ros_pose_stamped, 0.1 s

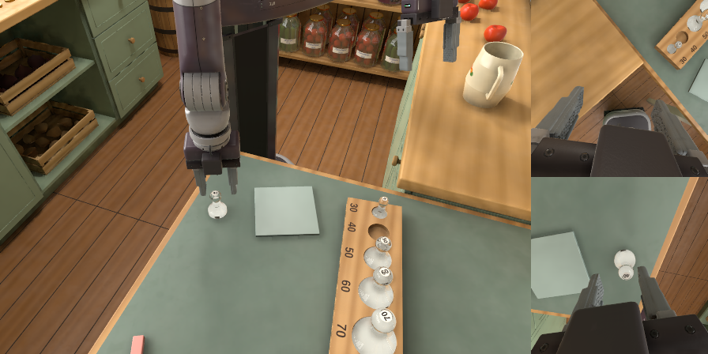R 369 -375 89, 0 1 -100, -52 -86 -1, 49. L 438 87 247, 41 -11 -91, -26 -97 0, 94. Camera 844 -586 657, -57 39 -73, 56 83 0
right_pose: {position: {x: 0.3685, y: -0.3751, z: 0.0890}, orientation: {x: -0.963, y: 0.268, z: -0.001, w: 0.004}}
right_gripper: {position: 0.0487}
left_pose: {position: {x: 0.4382, y: 0.0873, z: 0.2473}, orientation: {x: 0.968, y: -0.127, z: 0.213, w: 0.027}}
left_gripper: {position: 0.0940}

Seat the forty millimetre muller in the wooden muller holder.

right_pose: {position: {x: 0.3609, y: -0.3798, z: 0.0838}, orientation: {x: -0.961, y: 0.278, z: 0.003, w: 0.002}}
left_pose: {position: {x: 0.4384, y: 0.0877, z: 0.2472}, orientation: {x: 0.968, y: -0.127, z: 0.213, w: 0.027}}
